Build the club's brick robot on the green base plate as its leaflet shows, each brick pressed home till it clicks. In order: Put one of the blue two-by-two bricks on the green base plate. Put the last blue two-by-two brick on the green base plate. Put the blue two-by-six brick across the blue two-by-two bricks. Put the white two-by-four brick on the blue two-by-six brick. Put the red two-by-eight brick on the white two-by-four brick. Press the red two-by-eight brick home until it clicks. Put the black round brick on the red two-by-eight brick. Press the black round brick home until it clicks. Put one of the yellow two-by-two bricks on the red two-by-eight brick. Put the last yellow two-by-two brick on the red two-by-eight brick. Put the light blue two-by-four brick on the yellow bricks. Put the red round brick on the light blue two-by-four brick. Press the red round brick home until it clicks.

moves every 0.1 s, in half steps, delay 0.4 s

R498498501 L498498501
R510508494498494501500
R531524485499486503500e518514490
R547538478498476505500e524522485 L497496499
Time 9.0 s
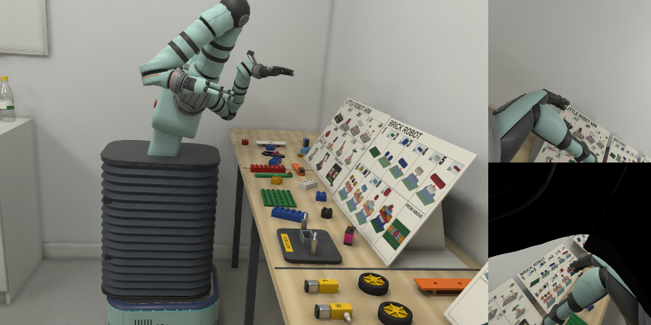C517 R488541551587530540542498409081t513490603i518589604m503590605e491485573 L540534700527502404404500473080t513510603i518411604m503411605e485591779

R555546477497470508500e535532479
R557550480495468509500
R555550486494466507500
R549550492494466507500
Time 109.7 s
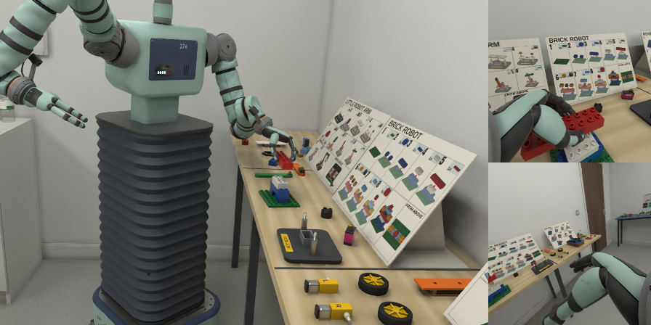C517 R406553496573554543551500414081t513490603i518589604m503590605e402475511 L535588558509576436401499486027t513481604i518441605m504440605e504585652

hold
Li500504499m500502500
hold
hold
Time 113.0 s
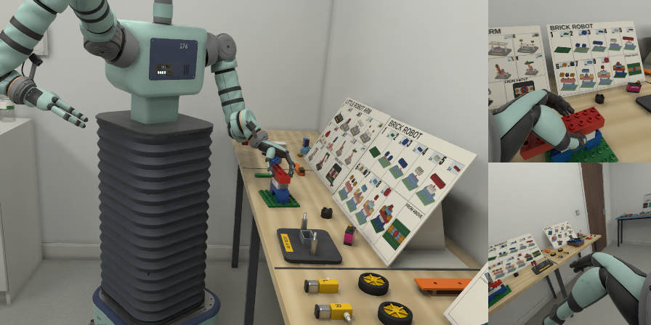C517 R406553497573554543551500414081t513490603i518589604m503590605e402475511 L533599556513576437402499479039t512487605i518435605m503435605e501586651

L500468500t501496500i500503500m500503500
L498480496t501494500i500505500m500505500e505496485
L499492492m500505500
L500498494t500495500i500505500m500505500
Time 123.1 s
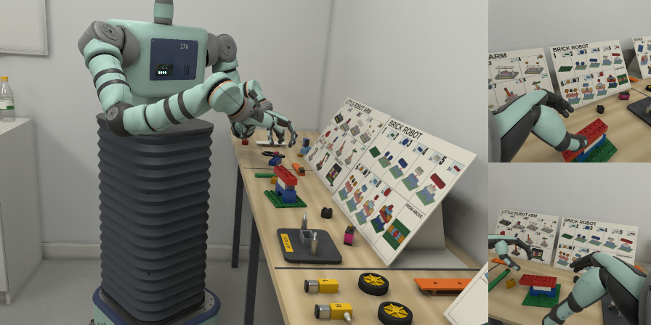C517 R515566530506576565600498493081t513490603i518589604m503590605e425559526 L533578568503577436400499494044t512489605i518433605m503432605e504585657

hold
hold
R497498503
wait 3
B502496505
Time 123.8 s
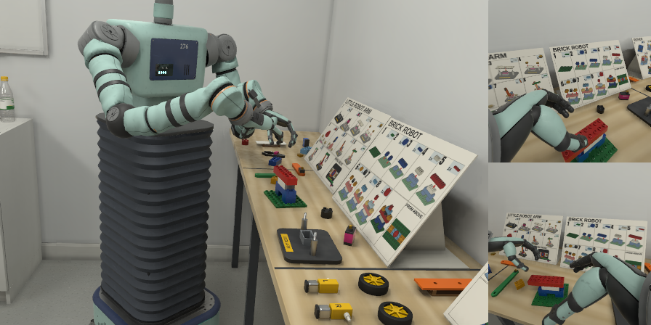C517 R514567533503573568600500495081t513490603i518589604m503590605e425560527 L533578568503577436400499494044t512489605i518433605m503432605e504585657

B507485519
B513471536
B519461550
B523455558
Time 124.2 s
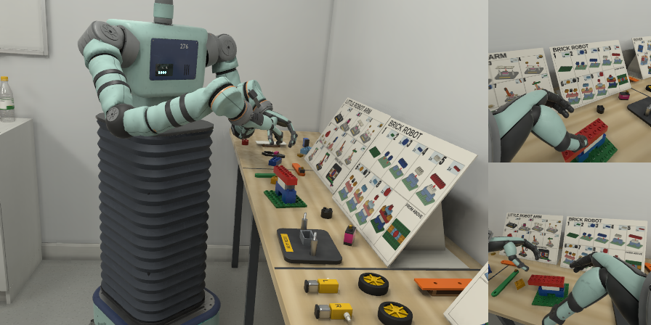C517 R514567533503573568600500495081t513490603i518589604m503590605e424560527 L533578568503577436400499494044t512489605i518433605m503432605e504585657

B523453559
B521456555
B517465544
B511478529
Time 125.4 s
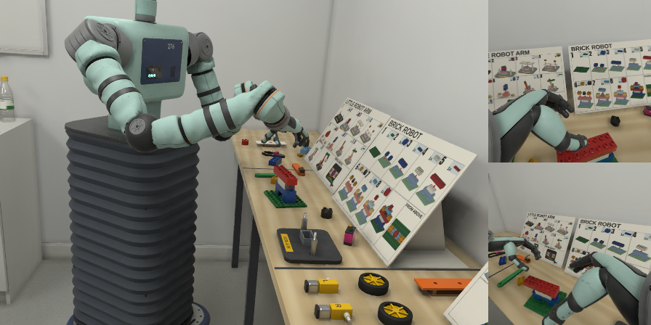C517 R529567527484574566597500524081t513490603i518589604m503590605e445560495 L537577566521576439406499466044t512489605i518433605m503432605e484586643

R498496505500500500500
hold
R500498506t500503501i500497501m500497500 L497502503
R510500528t500509501i500491501m500491500 L495520513497504499500
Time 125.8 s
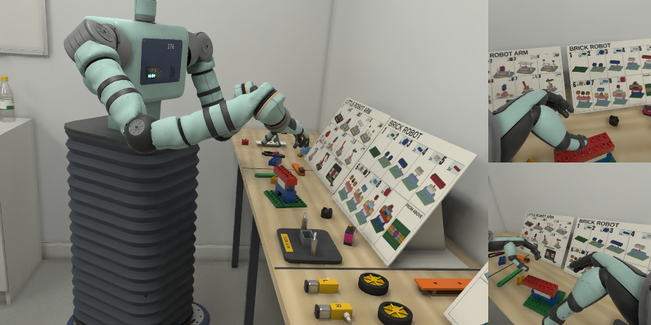C517 R529567526484573566597500523081t513490603i518589604m503590605e445560495 L537578564521577439406499466044t512489605i518433605m503432605e485585642

R521506554497500499500t500512501i500489501m500488500 L489538524497508497500
R529520575t500512500i500488500m500488500 L485556537495512498500
R532536586496500500500t500511500i500489500m500488500e524506542 L487568540492514497500e497480601
R527558575495500498500t500502500i500499500m500499500e516506532 L491560530495510498500e499480576
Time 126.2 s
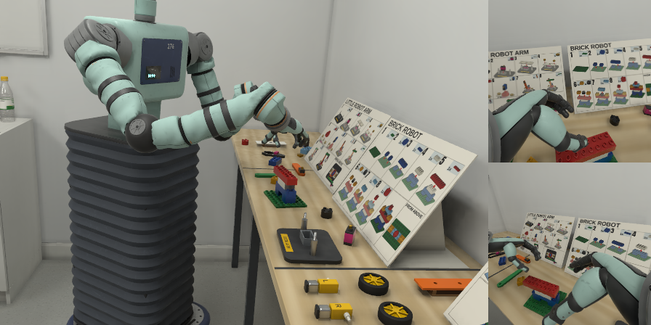C517 R529567527484573566597500523081t513490603i518589604m503589605e445560495 L537578565521577439406499466044t512489605i518433605m503432605e484586643

R521578556t500508500i500495500m500496500e509504520 L494548516497506499500
R512592534497500497500t500504500m500496500e503504512 L494534502
R504596516t500505500i500497500m500497500e500512520 L497522497
R500584504497502499500t500501500i500499500m500498500 L497508499
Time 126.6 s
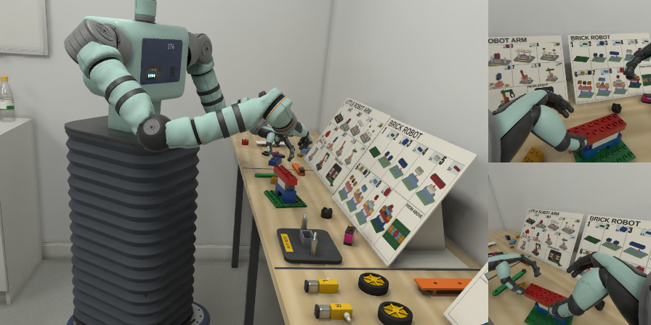C517 R535573542484574565597501524058t513504604i518574605m503575605e450561503 L534590571518574435404500474044t513489605i518433605m503432605e483584661

R499566503t500502500i500498500 L498500501
R498546501t500499500i500499500m500499500
R496528502
R497512499t500499500
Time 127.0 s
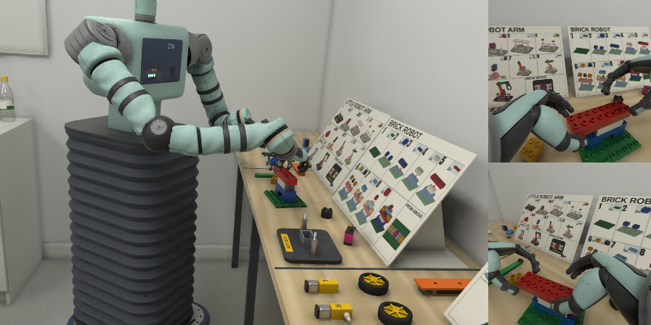C517 R539595551484576563597500524048t513509605i518570606m504571605e451563507 L534599573516573434403500476044t513489605i518433605m503432605e481582667

hold
hold
Rt500503500i500497500m500497500 Lt500495500i500503500m500503500
Rt500505500i500495500m500495500 Lt500493500i500505500m500505500
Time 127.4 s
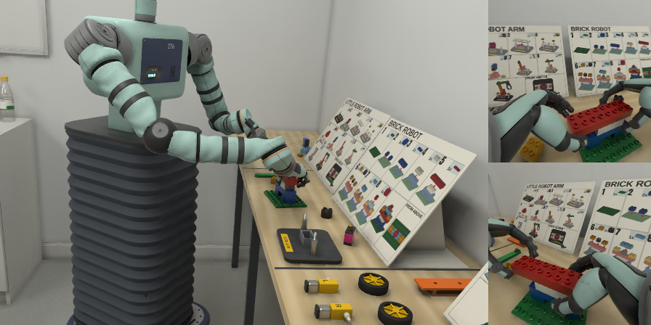C517 R539604551485576563597500524048t513509605i518569606m504570605e451565511 L534599573516573433403500476044t513489605i518433605m503432605e481582667

Rm500495500 Lm500505500
Rt500504500i500495500m500495500 Lt500495500i500505500m500505500
Rt500504500i500494500m500495500 Lt500496500i500504500m500505500
Rt500504500m500495500 Lt500496500i500504500m500505500
Rt500504500i500494500m500495500 Lt500501500i500504500m500505500
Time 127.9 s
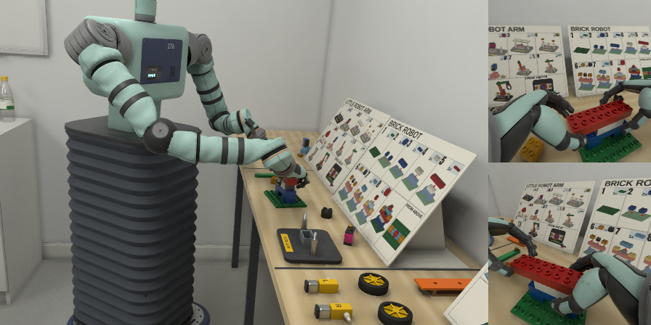C517 R539605551485577562597500524044t513511605i518567606m504568605e451565512 L534599573516573433403500476038t513486605i518435605m503434605e481582667

Rt500505500i500494500m500495500 Lt500497499i499501500m500501500
Rt500505500i500499500m500495500 Lt501491498i499503499m500501499
Rt500501500i500498500m500499500 Lt501488497i499503499
Rt500505499i500495499m500499499 Li500504499m500502499
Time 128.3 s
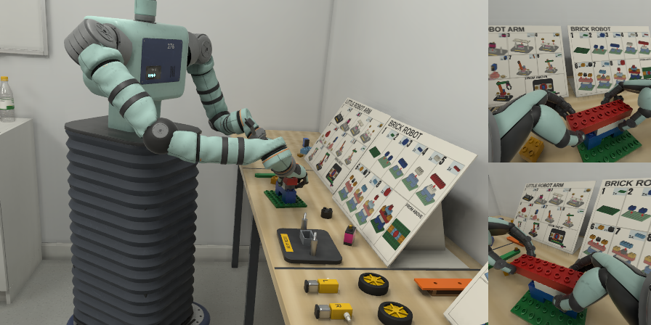C517 R539605551485577562597500524033t513516605i518561606m504562605e451565512 L534599573516573433403500476029t513481605i518439605m503440605e481582667

Rt500509498i500492498m500497499 Lt501490498i500505499m500504499
Rt500511498i500492498m500497499 Li500506499
Rt500512498i500491498m500496499
hold
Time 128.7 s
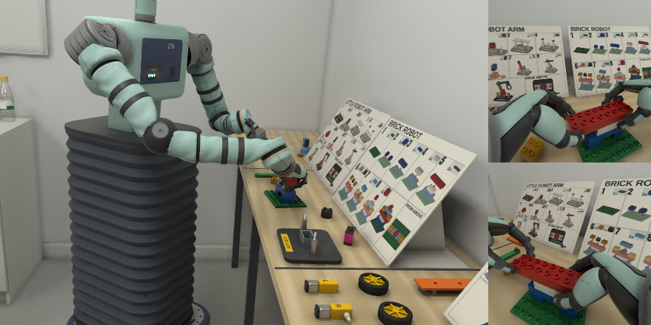C517 R539605551485577562597500524029t513517605i518559606m504559606e451565512 L534599573516573434403500476028t513481604i517440605m503440605e481582667

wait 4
L497496499
R497496499 L497496497
hold
hold
L497498499
Rt501520494i499486496m500493498 L497500499t502481495i500512497m500507498
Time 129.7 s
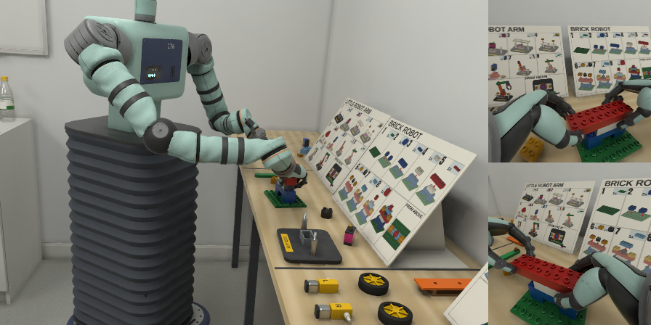C517 R539605551485577562597500523027t513518605i518557606m504558605e451565511 L534599573516573434403500476027t512480604i518440605m503440605e481582667

R498500501t503532488i499478492m500489496 L497502499497500499500t504467487i499521493m501512496
Rt504538483i499474489m500487495 L497504499496500500500t505460480i499526489m501515494
R496500502 L497506499496500500500i499527489
R498502501i499474489m501486495 L499508498496500500500t505461480m500516494
Rt505535485i502475490m501487495 L500510500496500500500
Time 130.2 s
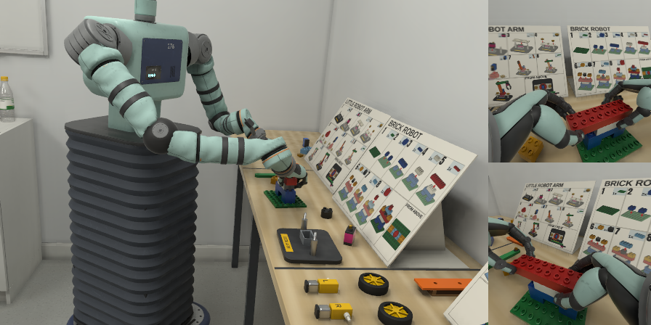C517 R539605551485577562597500523026t513518605i518557606m503558605e451565511 L534599573516573433403500476026t513480604i518441605m503440605e481582666

Rt504532488i502477492m501488496 L499512498496500500500
Rt503529490i500479493m500489497
Rt502526491i499481494m500491497
Rt502523493i499483495 Lt503462481i498526490
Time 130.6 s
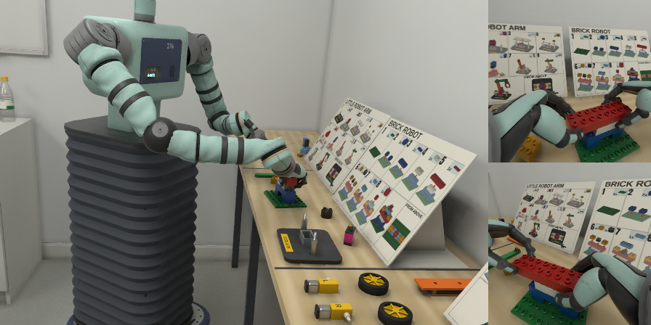C517 R539605551485577562597500524025t512519605i516557606m503557605e451565512 L533600573517570430403500476025t513478604i518441605m503440605e481582667

Rt501520494i499485495m501493497
Rt501518495i499486496 Lt503463482m501515495
Rm500493498 Lt505462481
Rt501522494i499484495m500492498
Rt502527491i500480493m500490497 L499512498499498503500
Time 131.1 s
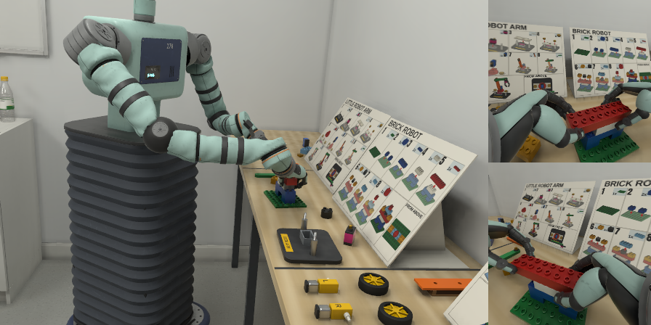C517 R539605551485577562597500523026t513519605i518557606m503558606e452565512 L533600573517568429403500477025t514478604i517441605m503440605e480582668

Rt503532488i500478491m500489496 L499514498498498501500
Rt503533487i499477491m500488495 L499516498498498501500
L501516497
Rm501489496 L500508496498500501500
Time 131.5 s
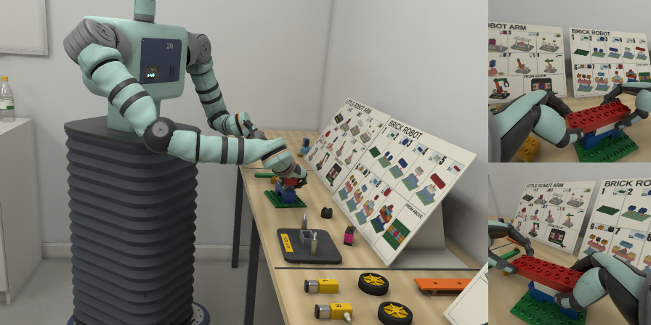C517 R539605551485577562597500524026t513519605i517557606m503558605e452565512 L533600573517568429403501477025t513478604i514441605m504440605e481582668

Rt503532488i500478492
Rt503530489i501479493m501490497
Rt503528490i501480493m500491497 Lt505463482i503525491
Rt502526491i500482494
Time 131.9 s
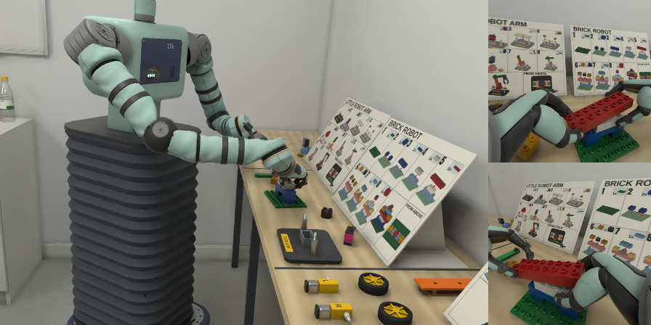C517 R539605551485577562597500523025t513519604i517557605m503557605e452565512 L533602573517567428403500477025t513478604i514441605m503440605e480582669

Rt502524492i499483494m500492497
Rt502522494i499484495 Lt505464482m500514494
Ri500485495m501493498 L499498498
Ri500484495 L499494498
L498492496
R494502502t502525492i499483494m500492497 L500488496503498501500
Rt502528491i499481494m500491497 L500482496514498503500
Rt503531488i499479492m500489496 L500478494526500506500
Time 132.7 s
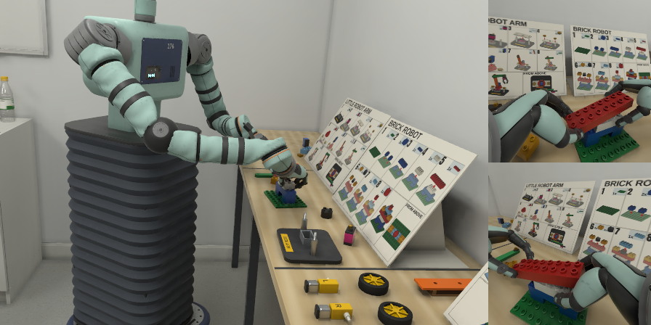C517 R540605551485577562597500523026t513518605i517557606m503557605e451565512 L533602573517567427403500477025t513478604i514441605m503440605e480582669

Rt503535486i499476490m500488495 L501478493534500508500e524508449
L501480491533500506500e522508445
L500486494521498504500
Rt504533487i503477491m501489496
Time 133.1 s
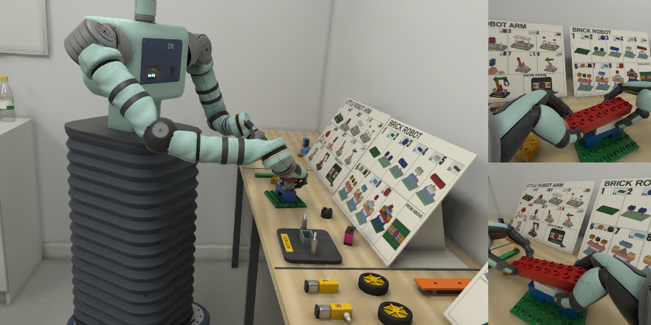C517 R539605551485577562597500523026t513519604i517557606m504557605e451565512 L534600573517570431403500476025t512478604i514441605m502440605e480582667

Rt504531488i503479492m501490496
Rt504529490i503480493m501490497 L500498500500500500500
Rt503527491i502481494m500491497
Rt502526491i501482494
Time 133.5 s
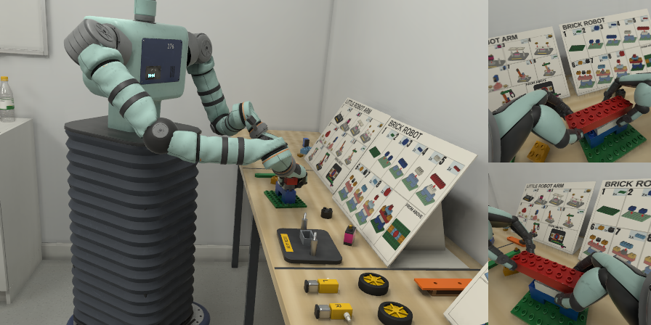C517 R539605551485577562597500524025t512519604i514556605m503557605e451565512 L534597572513583447403500477025t512478604i514441605m502440605e484584658

Rt501525492m500491497
Rt501524493i498483495m500492498
Rt501523494i499484495 L500500500t506466484i503523492
Rt501522494i499484495 L498504501496498500500t505472489i503518495m501511496
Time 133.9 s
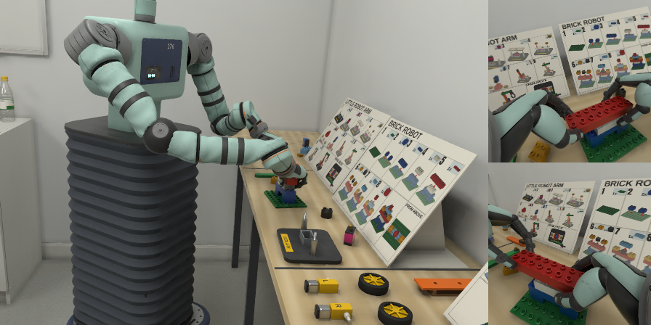C517 R539605551485577562597500524026t513519605i518557606m504557605e451565512 L534597572513584447403500477025t512478604i514441605m502440605e484584658

Rm500492497 L499508503490500498500t504478492i502515496m501509497
Rt501521494 L498508501490500498500t503481494i499513497m501508497
Rt501523493 L497504499493500499500t503484496i499511498m501507498
Rt502526492i499481494m500491497 Lt503486496i500509498
Rt502529490i499480493m500490497 Lt502489498i500507499m500504499
Rt502530489i499479492m500489496 Lt501496499i500502499m500501499
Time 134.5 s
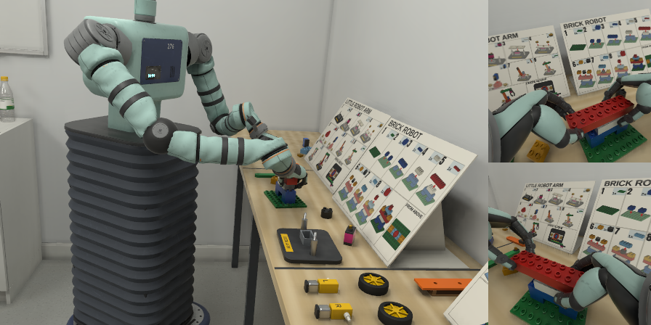C517 R539605551485577562597500523026t513519605i518557606m504557606e451565512 L534598572513582444403500477025t513479604i517441605m503440605e484583660

Lt499500500i500499500m500499500
Rm501490496 Lt500501500i500499500m500499500
Rt502529490i498480493 Lt500501500i500498500m500498500
Lt500502500i500498500m500498500
Rt502527491i499481493m500491497 L498498501t500507500i500494500m500494500
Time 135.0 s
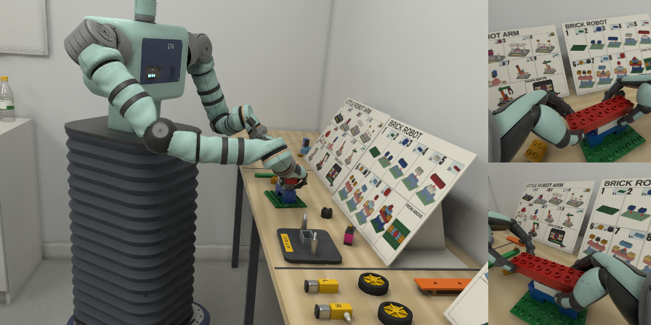C517 R539605551485577562597500523025t513519605i518557606m503557605e451565512 L534598572514580441403500477028t513480604i516440605m504439605e483583662

Rt502526492i500482494 Lt500508500i501493500
Rt502525492m500492497 Lt500506500i501496500m500497500
Rt501524492i499483494 Lt500502500i501500500
Rt501524493 L499498498499500498500
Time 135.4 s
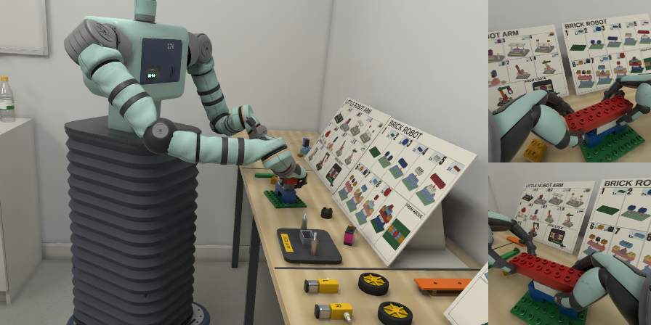C517 R539605551485577562597500523025t513519605i517557606m504557605e451565512 L534598572514580441403500477032t513482604i516438605m504437605e483583661

L502498484497500497500i500501500
Rt502526492i499482494 L507498469493500499500
Rt502527491m500491497 L508498462491500499500
Rt502528491i499481494 L508496462490500498500e516500476
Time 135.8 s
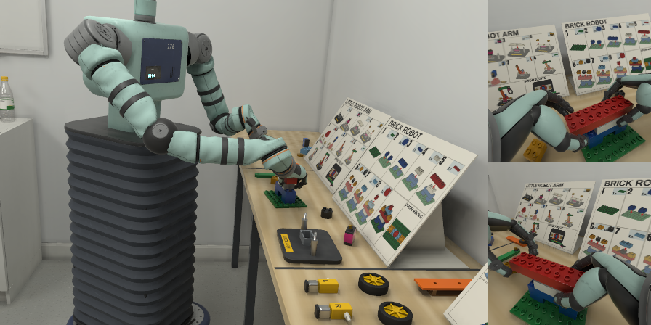C517 R539605551485577562597500524026t513519605i518557606m504557605e451565512 L534599572514580441403500477043t513489604i517433605m504433605e483583661

L507498465492500497500
Ri500481493 L506498467493500499500
L502496480
L500496494497502499500
